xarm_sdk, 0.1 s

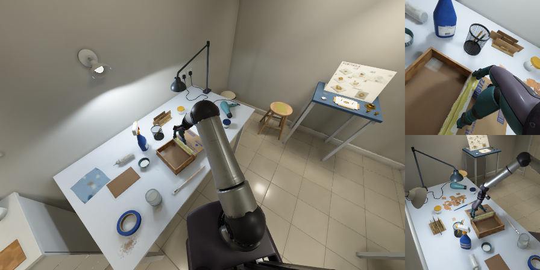R 652 169 85, -27 6 -96, 79 58 -19, 96, tips 15 -13 123, 24 105 124, 7 106 125, -10 40 66, -21 39 59. Base. Camera 18 138 848, 64 -14 -76, -21 -98 0
arm.set_servo_cartesian([651.7, 169.2, 84.6, -169.1, -11.5, 123.8])
arm.set_gripper_position(850)
arm.move_thumb(14.8, -12.6, 122.9)
arm.move_index(23.8, 105.3, 124.5)
arm.move_middle(6.7, 105.5, 125.3)
arm.move_ring(-9.6, 39.9, 65.8)
arm.move_little(-21.5, 39.0, 59.5)
base.move(0.0, 0.0, 0.0)

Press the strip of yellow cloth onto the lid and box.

arm.set_servo_cartesian([650.6, 169.4, 93.5, -168.1, -11.7, 123.8])
arm.move_thumb(14.8, -12.6, 123.1)
arm.move_index(23.8, 105.8, 124.5)
arm.move_middle(5.8, 107.3, 126.2)
arm.move_ring(-9.6, 40.1, 65.8)
arm.move_little(-21.4, 39.0, 59.6)
